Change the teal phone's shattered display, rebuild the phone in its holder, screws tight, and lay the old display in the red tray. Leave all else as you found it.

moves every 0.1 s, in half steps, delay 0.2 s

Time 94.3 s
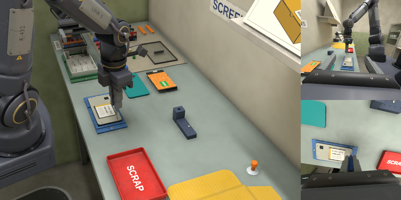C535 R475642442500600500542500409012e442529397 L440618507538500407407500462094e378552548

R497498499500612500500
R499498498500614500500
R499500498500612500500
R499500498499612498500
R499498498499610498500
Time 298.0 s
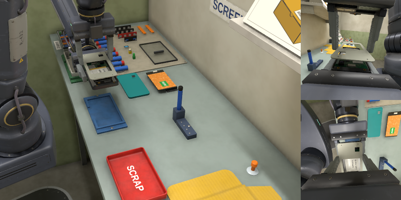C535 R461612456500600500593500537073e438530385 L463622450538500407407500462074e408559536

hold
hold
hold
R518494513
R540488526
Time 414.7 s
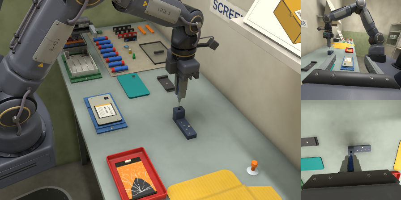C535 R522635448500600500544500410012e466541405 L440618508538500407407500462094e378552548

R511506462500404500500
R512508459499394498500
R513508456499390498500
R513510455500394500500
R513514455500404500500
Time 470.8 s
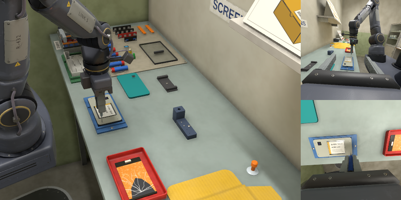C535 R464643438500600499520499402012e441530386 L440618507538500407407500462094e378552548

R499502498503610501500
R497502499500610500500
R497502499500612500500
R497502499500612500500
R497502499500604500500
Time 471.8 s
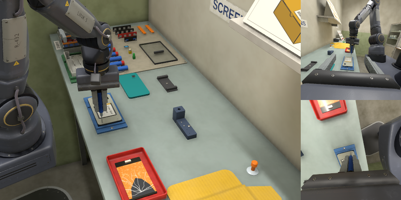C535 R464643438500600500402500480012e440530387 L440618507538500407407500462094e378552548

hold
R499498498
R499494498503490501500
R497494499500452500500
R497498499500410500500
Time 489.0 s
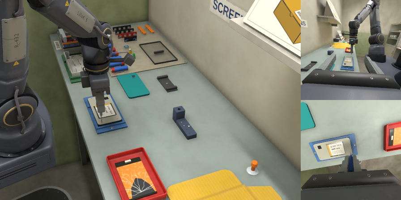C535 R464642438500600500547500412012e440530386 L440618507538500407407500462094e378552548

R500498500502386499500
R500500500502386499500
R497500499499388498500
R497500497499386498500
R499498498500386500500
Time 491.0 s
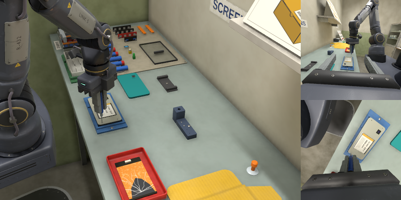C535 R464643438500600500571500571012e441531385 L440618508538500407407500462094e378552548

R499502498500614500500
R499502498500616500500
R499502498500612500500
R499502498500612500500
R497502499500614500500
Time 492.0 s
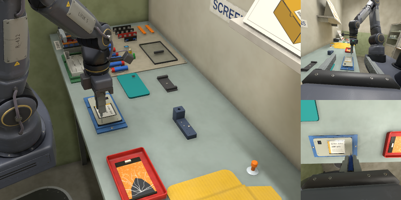C535 R464643438500600500521500402012e441530387 L440618507538500407407500462094e378552548

R497502499502618499500
R497502499502614499500
R497502499500612500500
R497502499501614502500
R497502499503608501500
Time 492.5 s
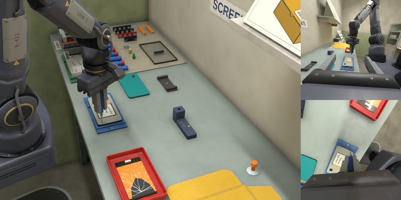C535 R464643438500600500425500434012e440530387 L440618507538500407407500462094e378552548

R497502499502570499500
hold
hold
hold
R499498498
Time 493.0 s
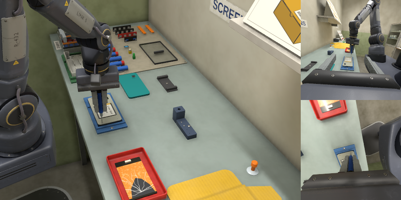C535 R464643438500600500402500479012e439530387 L440618507538500407407500462094e378552548

R499494498501494502500
R499494498500458500500
R498498501500420500500
R497500499500402500500
R499498498500398500500
R499498498500400500500
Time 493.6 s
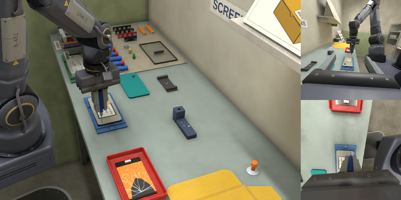C535 R464642438500600500426500433012e439530387 L440618508538500407407500462094e378552548

R498498501500396500500
R497500499500398500500
R499500498500398500500
R499500498500398500500
R499498498502398499500
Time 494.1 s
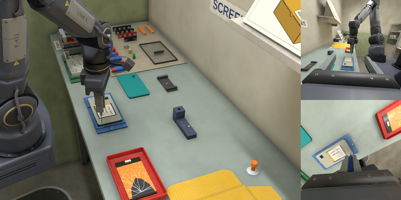C535 R464642438500600500514500401012e440530386 L440618507538500407407500462094e378552548

R497498499502398499500
R497500499500396500500
R500500500500398500500
R500498500500396500500
R497498499499396498500
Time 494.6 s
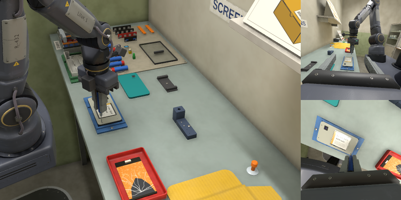C535 R464642438500600500589501455012e440530386 L440618507538500407407500462094e378552548

R497500499499402498500
R499504498500440500500
R499506498500488500500
R499504498502546499500
R499504498502592499500
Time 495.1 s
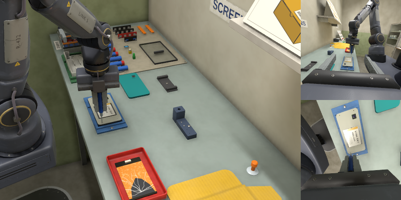C535 R464643438500600500598500518012e441530386 L440618507538500407407500462094e378552548

R499504498500612500500
R499504498500618500500
R499504498500614500500
R499506498501618502500
R497506499501618502500
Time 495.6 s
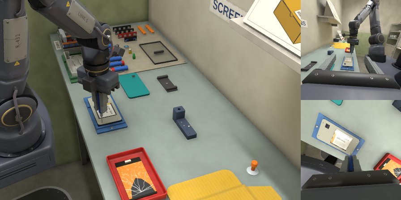C535 R464643438500600500570500429012e440530387 L440618508538500407407500462094e378552548

R497506499500618500500
R497506499500618500500
R497506499502618499500
R497506499502616499500
R497506499502618499500
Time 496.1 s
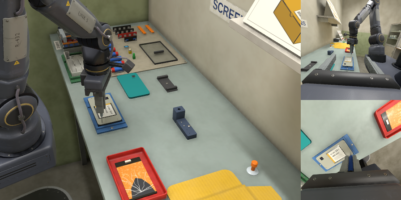C535 R464643438500600500469500405012e440530387 L440618508538500407407500462094e378552548

R497506499502618499500
R497506499503618501500
R497506499501618502500
R497506499500608500500
R497506499500570500500
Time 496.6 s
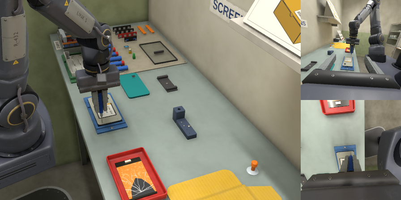C535 R464643438500600500401500484012e439529388 L440618507538500407407500462094e378552548

R499506498502528499500
hold
hold
R499500498
R499496498
R497488499
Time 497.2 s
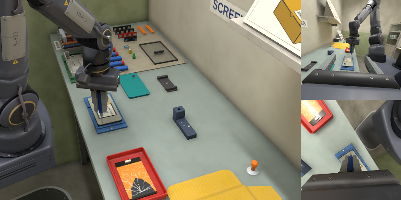C535 R464643438500600500401500514012e439529388 L440618508538500407407500462094e378552548

R500482500500498500500
R512480498500478500500
R525480497500454500500
R540484498500426500500
R551490498500406500500
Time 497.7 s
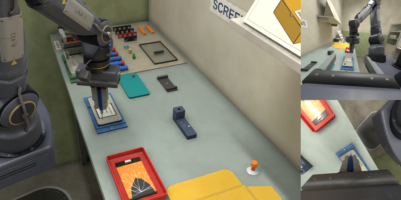C535 R466639438500600500400500502012e437529386 L440618508538500407407500462094e378552548

R557494498500394500500
R557498498500392500500
R557498498499390498500
R559498497501386497500
R558500495502388499500
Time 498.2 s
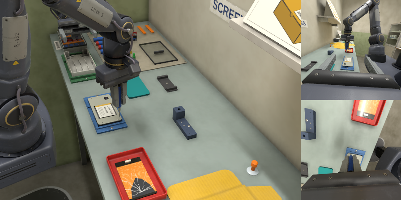C535 R481637438499600500438500422012e443530390 L440618507538500407407500462094e378552548

R556500496500390500500e538514505
R557500498499390498500
R559498497499388498500
R557498498500390500500
R557500498500388500500
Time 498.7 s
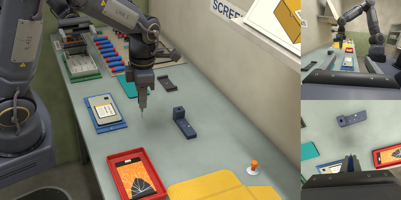C535 R498637437500600500538500408012e453534392 L440618507538500407407500462094e378552548

R557500498501390497500
R559500497501390497500
R561504498500396500500
R565508497500402500500
R554510497499426498500
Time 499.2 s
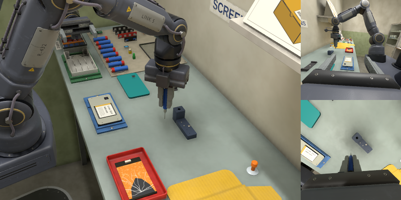C535 R514638437500600500599500487012e464541392 L440618507538500407407500462094e378552548

R538508499501452497500
R519504499501474497500
hold
R497500499500498500500
hold
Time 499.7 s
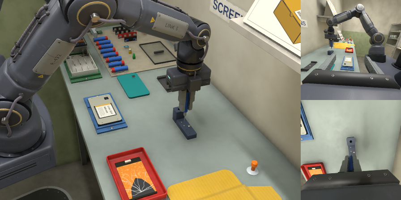C535 R525640437500600500593500537012e471545392 L440618507538500407407500462094e378552548

hold
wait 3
R498504501500456500500
R498510501500412500500
R497510499500394500500
R497508499500402500500
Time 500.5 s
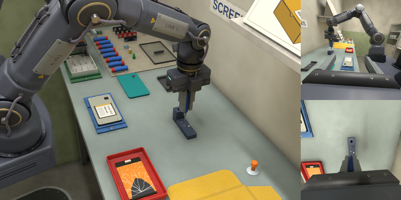C535 R525641437500600500582500557012e472547391 L440618507538500407407500462094e378552548

R499504498499442498500
R500500500502480499500
hold
R497498499500500500500
hold
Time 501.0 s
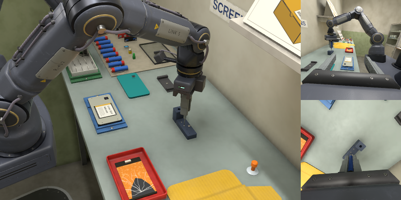C535 R525643437500600501538499593012e473549389 L440618507538500407407500462094e378552548

R499500498
R499502498
R497504499
R497504499500508500500
R497502499500546500500
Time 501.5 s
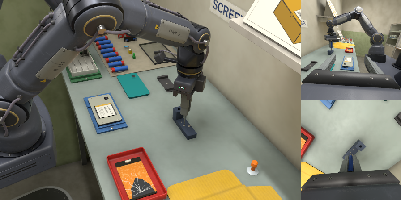C535 R525643437500600500538500593012e474549389 L440618507538500407407500462094e378552548

R497500499500584500500
R497500499500602500500
R499500498500598500500
R499496498500560500500
R499494498
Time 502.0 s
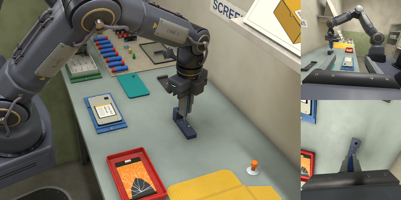C535 R525644437500600501585500553012e472546393 L440618507538500407407500462094e378552548

R497488499498504501500
R498486501
R498484501
R497484499
R497490499
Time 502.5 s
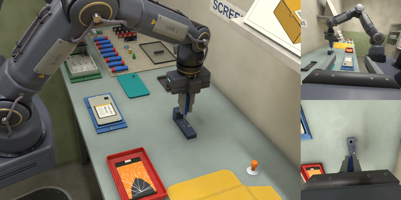C535 R525641437500600500593500537012e471546393 L440618507538500407407500462094e378552548

hold
hold
hold
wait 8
R500504500502454499500
R500512500502410499500e516518481
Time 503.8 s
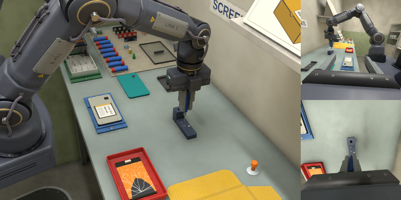C535 R525640437500600500593500537012e470545393 L440618507538500407407500462094e378552548

R498514501500394500500
R497508499500402500500
R497502499500438500500
hold
hold
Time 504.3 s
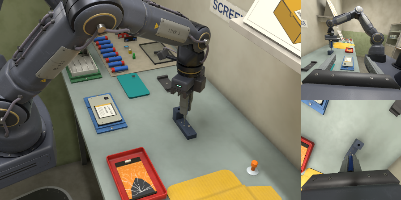C535 R525643437500600500541500591012e474549389 L440618507538500407407500462094e378552548

hold
R498500501
R498502501
R498504501
R499504498502506499500
R499502498500544500500
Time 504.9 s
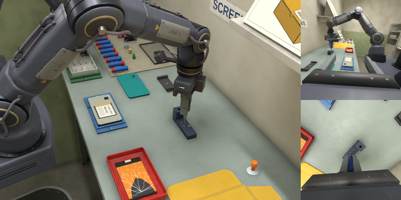C535 R525643437500600500538500592012e474549389 L440618507538500407407500462094e378552548

R499502498500584500500
R497502499500602500500
R497502499500598500500
R497498499498564501500
R497496499498524501500
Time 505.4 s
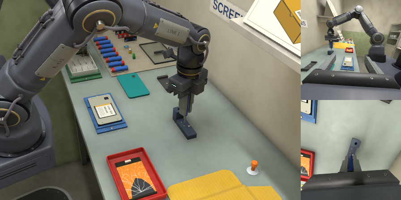C535 R525643437500600501584499554012e472547393 L440618507538500407407500462094e378552548

R499490498
R499486498
R497484499
R498484501
hold
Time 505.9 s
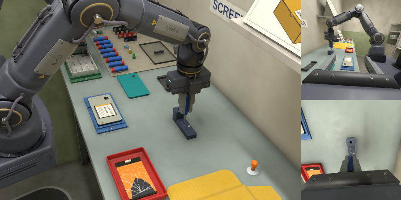C535 R525642437500600500593500537012e471546393 L440618507538500407407500462094e378552548

R497496499
hold
hold
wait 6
R499506498502454499500
R499512498502410499500
